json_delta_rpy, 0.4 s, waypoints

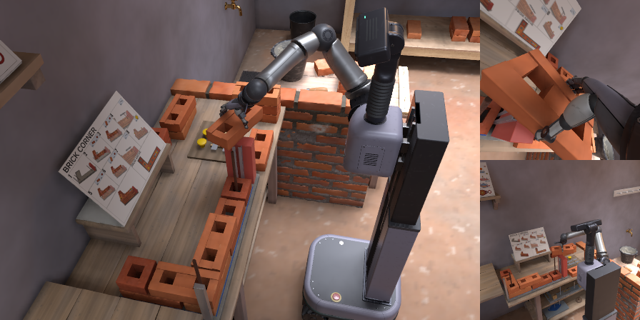R 531 -43 337, 0 -1 -100, 92 -39 0, 81, tips 13 -11 101, 18 99 97, 3 98 100, -10 99 96. Base. Camera 166 1060 1344, 22 -66 -72, -97 -24 -7

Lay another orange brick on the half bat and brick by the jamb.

{"arm": {"position": {"x": -10.1, "y": 119.1, "z": 23.1}, "rotation": {"roll": 0.2, "pitch": -0.2, "yaw": 17.4}, "thumb": {"thumb_x": -0.5, "thumb_y": 26.5, "thumb_z": 3.2}, "index": {"index_x": -0.4, "index_y": -12.8, "index_z": 4.9}, "middle": {"middle_x": -0.2, "middle_y": -10.4, "middle_z": 1.9}, "ring": {"ring_x": 0.6, "ring_y": -3.4, "ring_z": 1.4}}, "base": {"forward": -0.1, "left": 0.2, "turn_left": 0.0}}
